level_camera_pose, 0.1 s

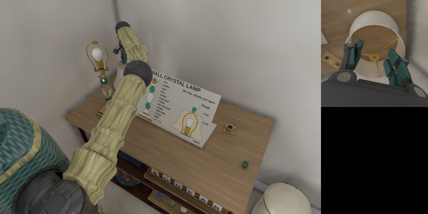R -222 799 1172, 0 100 0, -47 0 88, 64. Base. Camera 943, -2 71 70, 100 3 0
R445700543500600500453500588064 B500500500

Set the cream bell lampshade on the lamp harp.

R445702543500600500453500588064
